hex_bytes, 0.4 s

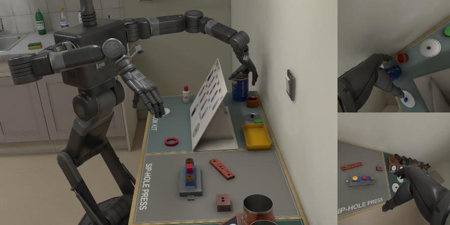R -118 590 1267, 1 100 0, 80 0 -61, 96, tips 15 -12 123, 21 106 124, 4 106 125, -13 107 122, -28 104 102. L 289 776 1909, -42 88 23, -90 -38 -21, 96, tips 13 10 124, 23 -114 120, 3 -121 123, -10 -40 66, -21 -39 59. Base. Camera 925, -4 43 90, 100 8 0

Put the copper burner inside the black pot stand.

7FC7FE80080080080000080080080080080080080080080080080080080080080094B75E94C6E38E25A4000800800800800800800800800800800800800800800800800800800
